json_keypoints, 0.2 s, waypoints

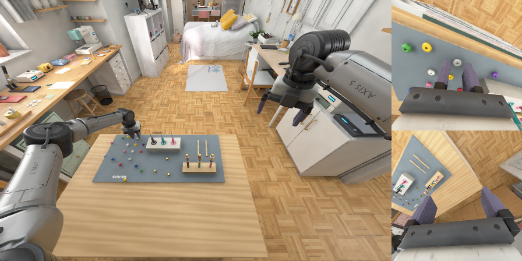R 624 -13 431, 0 0 -100, 0 -100 0, 94. L 478 654 45, 0 -1 -100, 68 -74 1, 28. Base. Camera 227 41 700, 56 35 -75, 53 -85 0
{"right": {"points": [623.8, -13.1, 550.8, 623.8, 43.9, 430.8, 623.8, -70.1, 430.8]}, "left": {"points": [477.2, 654.2, 165.3, 493.9, 635.7, 45.4, 461.2, 671.4, 45.1]}, "base": [0.0, 0.0, 0.000]}

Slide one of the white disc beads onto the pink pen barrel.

{"right": {"points": [623.7, -13.1, 550.7, 623.8, 43.9, 430.8, 623.7, -70.1, 430.7]}, "left": {"points": [477.1, 654.1, 156.8, 493.8, 635.7, 36.9, 461.1, 671.4, 36.6]}, "base": [0.1, -0.1, 0.000]}
